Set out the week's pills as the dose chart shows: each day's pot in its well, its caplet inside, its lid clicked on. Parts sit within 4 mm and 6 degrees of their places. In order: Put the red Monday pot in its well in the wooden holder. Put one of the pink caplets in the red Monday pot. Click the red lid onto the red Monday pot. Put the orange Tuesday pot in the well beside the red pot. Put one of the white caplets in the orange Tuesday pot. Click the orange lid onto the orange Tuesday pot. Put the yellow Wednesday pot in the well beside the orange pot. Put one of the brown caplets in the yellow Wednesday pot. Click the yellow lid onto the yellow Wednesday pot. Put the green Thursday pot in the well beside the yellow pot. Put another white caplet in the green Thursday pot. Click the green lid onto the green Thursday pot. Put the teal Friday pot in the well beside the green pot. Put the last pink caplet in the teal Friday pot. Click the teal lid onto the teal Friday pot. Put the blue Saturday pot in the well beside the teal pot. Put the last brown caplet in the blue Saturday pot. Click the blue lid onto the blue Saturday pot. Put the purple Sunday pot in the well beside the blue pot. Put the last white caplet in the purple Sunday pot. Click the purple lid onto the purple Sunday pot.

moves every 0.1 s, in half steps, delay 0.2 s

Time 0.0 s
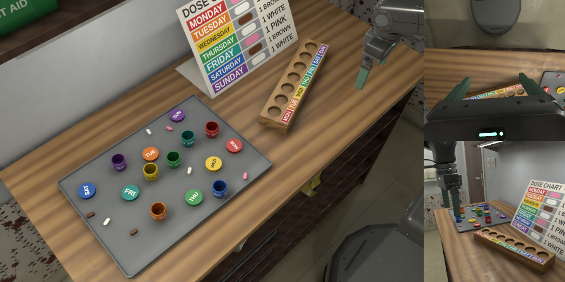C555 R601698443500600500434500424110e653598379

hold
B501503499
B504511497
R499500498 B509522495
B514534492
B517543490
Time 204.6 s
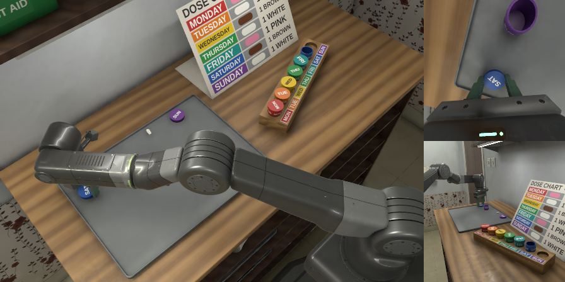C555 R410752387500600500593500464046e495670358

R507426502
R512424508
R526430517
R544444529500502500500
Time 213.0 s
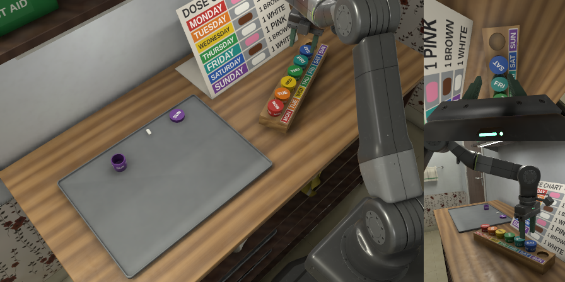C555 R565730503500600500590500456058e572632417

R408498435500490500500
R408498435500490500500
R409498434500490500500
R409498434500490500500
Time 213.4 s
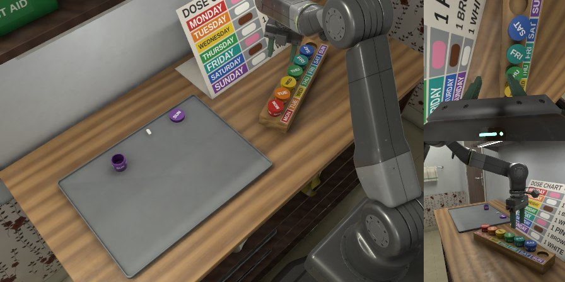C555 R545729489500600500593500463053e564627408

R409498434498490501500
R409498434498490501500
R409498434500490500500
R409500434500490500500
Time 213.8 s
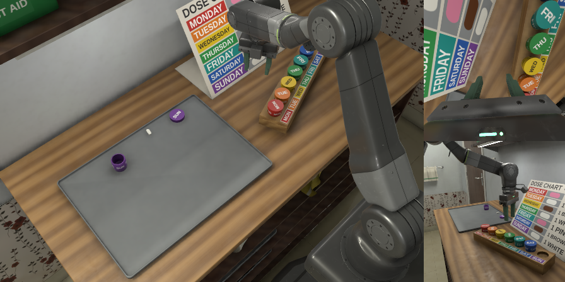C555 R526729475500600500595500470053e555624400

R409498434501490502500
R411498436500490503500
R411498436498490501500
R411500436500490500500
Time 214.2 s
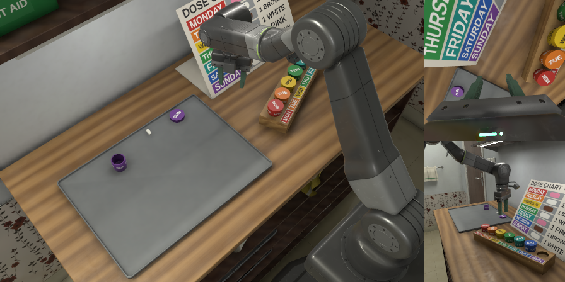C555 R506729462500600501597500477053e547623392

R409500434500490500500
R409498434498490501500
R411498436498490501500
R411498436501490502500
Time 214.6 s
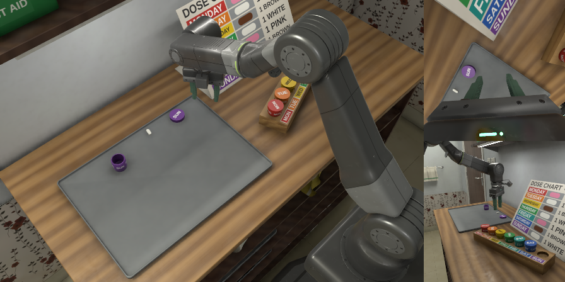C555 R486729448500600500599500485053e538626385

R411498436501490502500
R411498436498490501500
R412498437498490501500
R412500437500490500500
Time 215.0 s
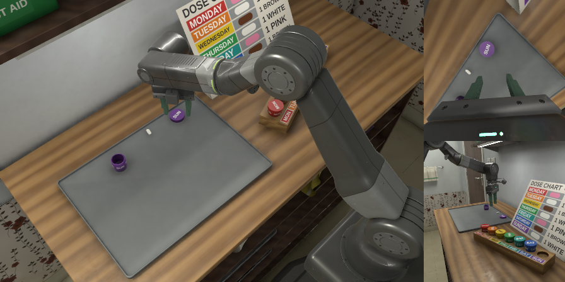C555 R467729434500600500600500492053e528630379

R412500437500490500500
R412502437498490501500
R417506441500490503500
R426512446501492502500
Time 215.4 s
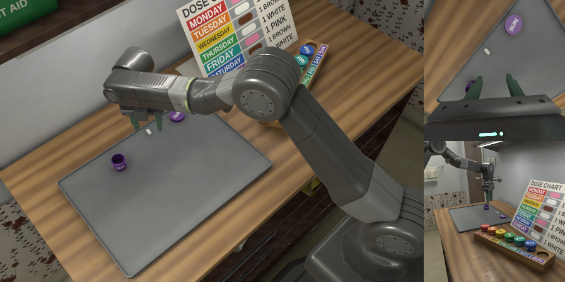C555 R447729421501600500600499500053e518637373

R438522454500494500500
R454528465498494501500
R474530480
R490524490
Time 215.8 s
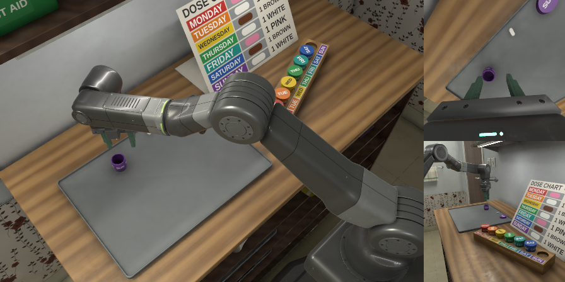C555 R432733410501600500600499505053e509647368

R498514497
hold
hold
hold
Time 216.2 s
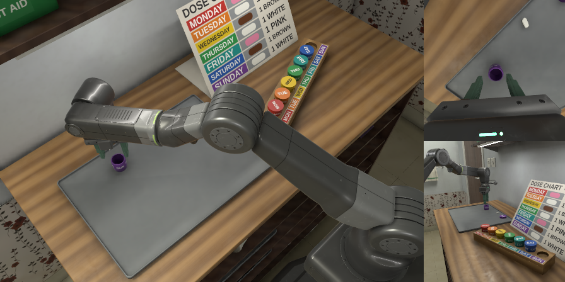C555 R429738408500600500600500506053e507649368

hold
R504498502
R505498503
hold
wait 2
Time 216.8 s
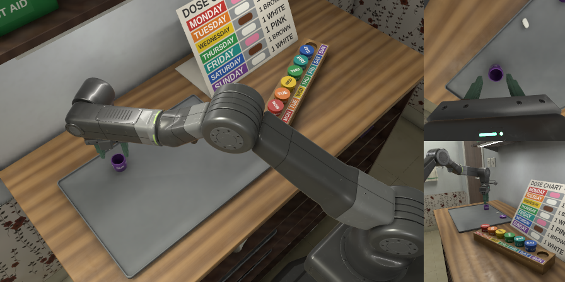C555 R429738408500600500600500506053e508649368

R507514499
R510530500
R510538500
R504536499
R503530500
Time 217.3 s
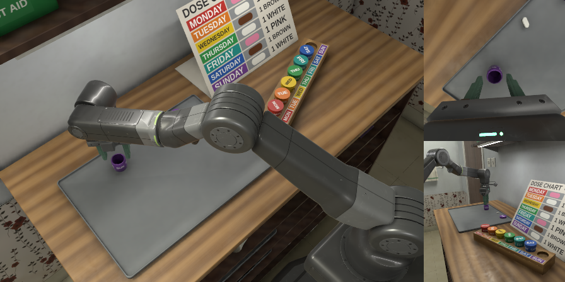C555 R430743408500600500600500506053e507650368

R503522500
hold
hold
R502498499
